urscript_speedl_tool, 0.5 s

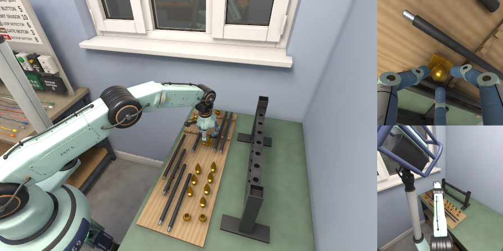R 57 718 720, 8 99 7, 28 -9 96, 38, tips 0 -27 147, 23 14 147, -23 14 147. Base. Camera 787, -3 67 74, 100 5 0

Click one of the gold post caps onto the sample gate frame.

speedl(in_tool([0.002, -0.003, 0.037, 0.00, 0.00, 0.00]), a=5)
rq_move(187)
set_thumb([0.000, 0.000, 0.000])
set_index([0.000, 0.000, 0.000])
set_middle([0.000, 0.000, 0.000])
set_base([0.000, 0.000, 0.000])
